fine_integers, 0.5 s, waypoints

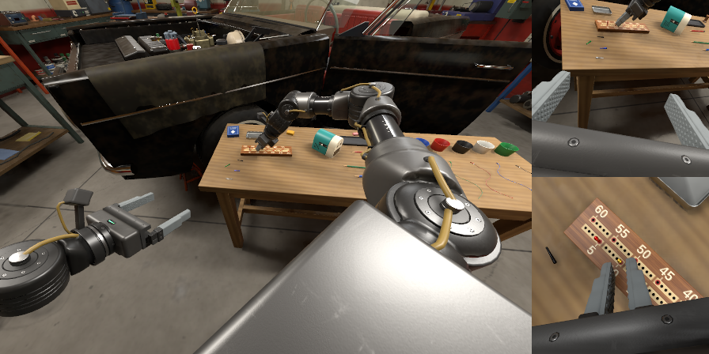R 657 -460 41, 51 10 -85, 25 -97 3, 15. L 444 -18 209, 37 -83 -41, -91 -42 4, 110. Camera 112 -51 562, 53 -43 -73, -64 -77 0
65692,-46042,4130,-29607,-3925,-8442,1462,44359,-1768,20913,18876,-11781,11845,11000

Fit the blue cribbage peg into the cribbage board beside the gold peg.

63969,-44092,6463,-25659,-17294,-9812,1462,44310,-1750,20936,18871,-11781,11854,11000
